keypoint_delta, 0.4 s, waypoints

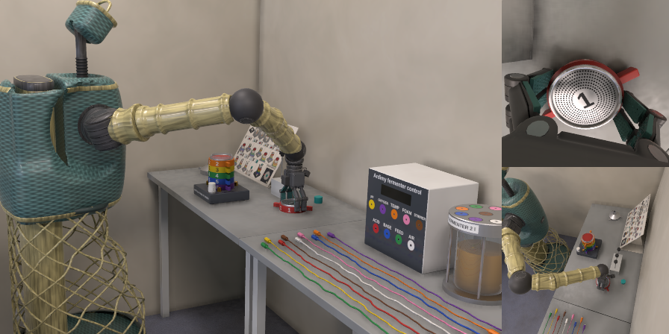R 182 766 2558, 0 100 1, 42 1 -91, 106. Base. Camera 780, 0 23 97, 100 -2 0

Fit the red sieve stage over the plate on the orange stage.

R500486500504500491496500509 B500500500
